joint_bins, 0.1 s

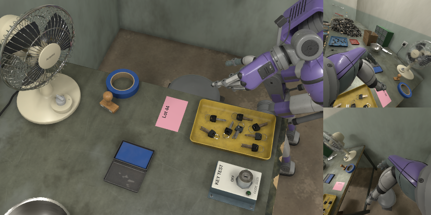R joints 110 45 -35 121 -94 89 -86, 478 -57 270, -16 75 -65, 96 -4 -28, 96, tips 15 -12 123, 21 106 124, 4 106 125, -13 107 122. L joints -22 53 111 142 73 -86 101, 331 472 279, 77 -17 -61, -23 -97 -2, 48, tips 15 -3 125, 15 -88 126, 6 -44 75, -10 -40 66. Torso joints 251. Camera 282 1204 1123, 17 -56 -81, -95 -30 1

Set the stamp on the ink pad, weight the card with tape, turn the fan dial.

128 128 128 128 128 128 128 255 128 128 128 128 128 128 128 128 128 128 128 128 123 141 116 124 113 130 138 101 128 128 128 128 128 128 128 128 128 128 128 128 128
